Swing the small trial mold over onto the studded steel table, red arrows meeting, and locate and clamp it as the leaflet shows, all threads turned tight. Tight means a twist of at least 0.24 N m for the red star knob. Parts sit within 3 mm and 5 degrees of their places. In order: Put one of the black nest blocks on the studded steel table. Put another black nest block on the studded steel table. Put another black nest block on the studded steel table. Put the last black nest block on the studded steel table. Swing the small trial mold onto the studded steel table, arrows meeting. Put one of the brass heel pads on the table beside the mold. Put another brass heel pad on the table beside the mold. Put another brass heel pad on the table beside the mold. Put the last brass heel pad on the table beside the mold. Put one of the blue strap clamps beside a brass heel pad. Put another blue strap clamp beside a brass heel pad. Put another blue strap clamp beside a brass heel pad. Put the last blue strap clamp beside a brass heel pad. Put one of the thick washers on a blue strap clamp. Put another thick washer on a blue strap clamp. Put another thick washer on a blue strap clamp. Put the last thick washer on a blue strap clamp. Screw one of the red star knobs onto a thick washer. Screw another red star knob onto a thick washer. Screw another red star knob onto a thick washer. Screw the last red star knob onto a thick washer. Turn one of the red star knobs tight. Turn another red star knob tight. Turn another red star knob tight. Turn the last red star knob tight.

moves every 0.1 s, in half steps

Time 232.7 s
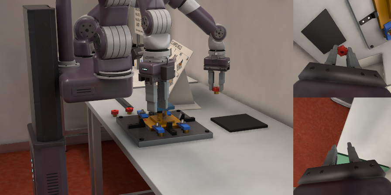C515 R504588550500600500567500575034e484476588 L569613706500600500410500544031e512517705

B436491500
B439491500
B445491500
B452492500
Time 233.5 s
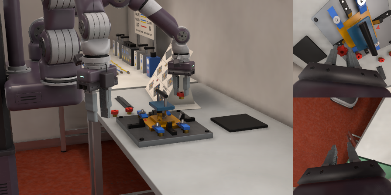C515 R470588533500600500567500575034e450476571 L534613688500600500410500544031e478518688

hold
hold
hold
hold
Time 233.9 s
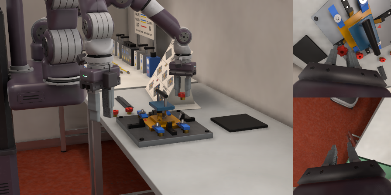C515 R471588534499600500567500575034e450476571 L536614689500600500410500544031e478518688

hold
hold
hold
hold
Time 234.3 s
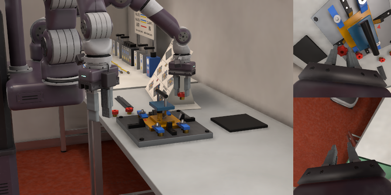C515 R471588533500600500567500575034e450476571 L536613689500600500410500544031e478518688

L497498490500478500500
L495498477500452500500
L494498465500432500500
L495498459498418500500
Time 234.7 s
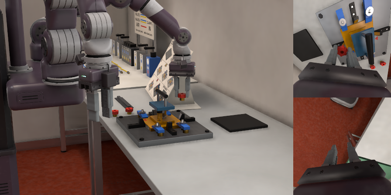C515 R471588533500600500567500575034e450476571 L535613686500600500402500522031e478517685

L495500455498410500500
L495500455500408500500
L495500455500408500500
L495500455498406500500
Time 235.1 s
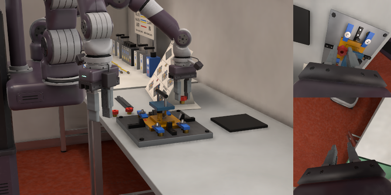C515 R471588533500600500567500575034e450476571 L535614675500600501414500449031e478517680

L495506457498410500500
L494516461500420500500
L495532473500444500500
L495544487500470500500
